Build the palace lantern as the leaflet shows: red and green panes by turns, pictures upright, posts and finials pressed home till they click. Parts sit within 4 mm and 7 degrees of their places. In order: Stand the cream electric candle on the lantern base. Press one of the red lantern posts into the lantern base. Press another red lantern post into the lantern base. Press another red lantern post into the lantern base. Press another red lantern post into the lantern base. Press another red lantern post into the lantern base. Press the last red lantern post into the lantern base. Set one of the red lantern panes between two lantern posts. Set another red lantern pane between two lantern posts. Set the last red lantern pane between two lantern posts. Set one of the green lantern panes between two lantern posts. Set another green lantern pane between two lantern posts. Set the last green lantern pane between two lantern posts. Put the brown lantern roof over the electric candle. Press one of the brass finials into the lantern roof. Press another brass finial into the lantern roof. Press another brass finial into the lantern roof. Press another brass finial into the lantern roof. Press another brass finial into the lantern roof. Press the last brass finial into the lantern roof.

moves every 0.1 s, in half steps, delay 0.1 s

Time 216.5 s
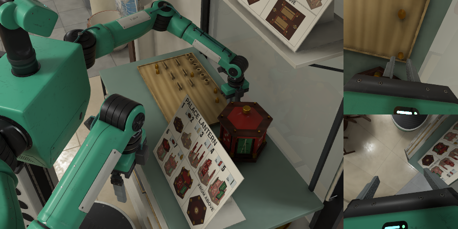C543 R466689392499600500531500595110e417674325 L554791564500600500590500545027e478700604

L500532497
L500536497
L499532499
L497518500
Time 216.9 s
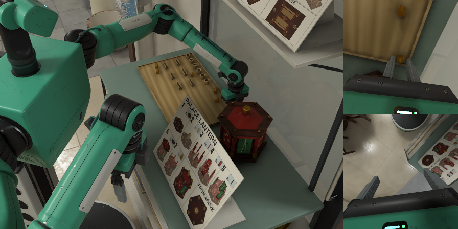C543 R466689392499600500531500595110e417674325 L555798563500600500590500544027e479703602

L497504500
hold
L497496497500500500473
hold
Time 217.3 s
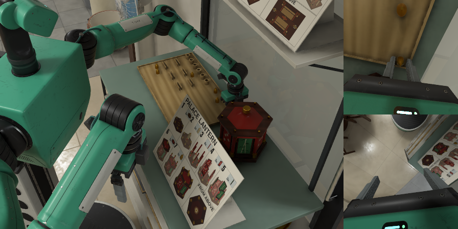C543 R466689392499600500531500595110e417674325 L555800563500600500590500544026e480704602

hold
hold
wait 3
L496476502500498500500
L492452503500494500500
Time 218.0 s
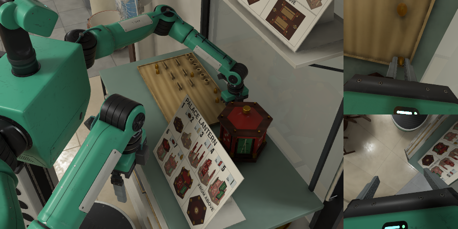C543 R466689392499600500531500595110e417674325 L555800563500600500590500544016e480704602

L479428505500486500500
L468412505500476500500
L463402496500470500500e468466531
L465400481500468500500e477466522
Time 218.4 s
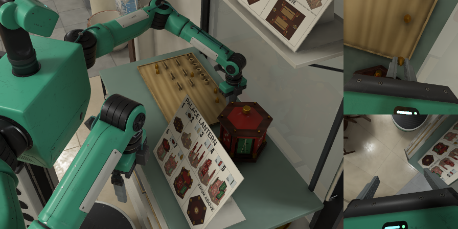C543 R466689392499600500531500595110e417674325 L551785564500600500584500554016e474699608

L472400466499466501500
L477408454499466501500
L487416447501464501500
L495424441501464501500
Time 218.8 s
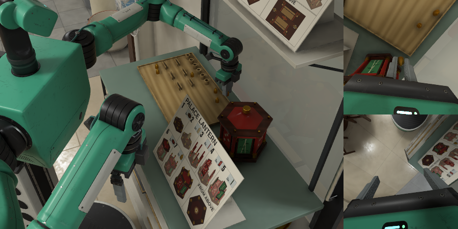C543 R466689392499600500531500595110e417674325 L545764558501600500568500573016e470693611

L504432438499464501500
L511440436499464501500
Re501500501 L516448436500464500500e544482459
L522454436500464500500
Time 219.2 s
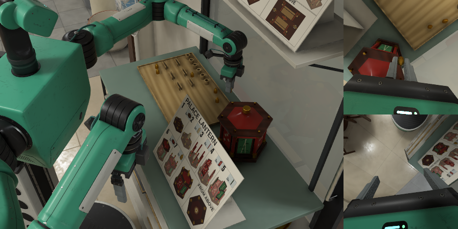C543 R466689392499600500531500595110e417674325 L546750545500600500545500589016e476690606

L529462440499464499500
L536470441499464499500
L545478443500464500500
L551486446500466500500
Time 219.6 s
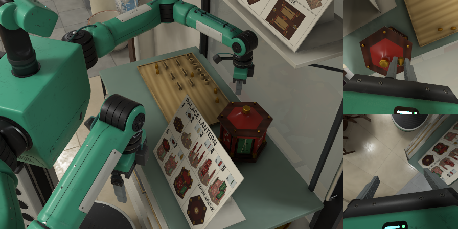C543 R466689392499600500531500595110e417674325 L553742531500600500518500598016e486687596

L555498453499466499500
L561508461500464497500e543500433
Re503504500 L564518472501464499500e539502432
L564532481500464500500e537512431
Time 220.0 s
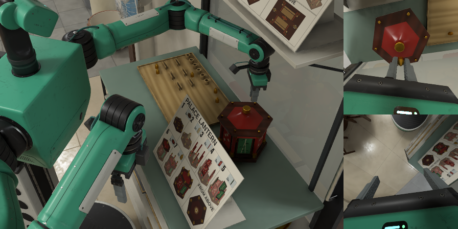C543 R466689392499600500531500595110e417673325 L566741521500600500491500600016e496687583

L561546491499466499500e531524441
L551552498500470497500e522522450
L528550505500480497500
L510540504
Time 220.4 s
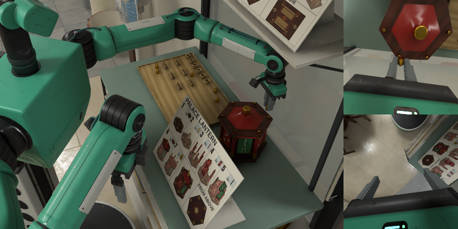C543 R466689392499600500531500595110e417674325 L580751518499600500466500594016e502690570

L500522503501498499500
hold
L497498500
hold
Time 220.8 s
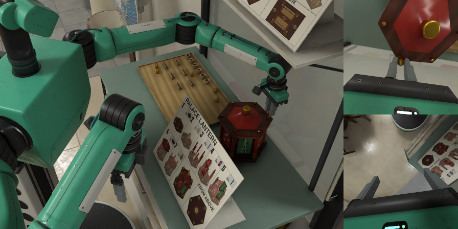C543 R466689392499600500531500595110e417674325 L581756518500600500462500593016e503693569

hold
hold
L496498502
L494498503
hold
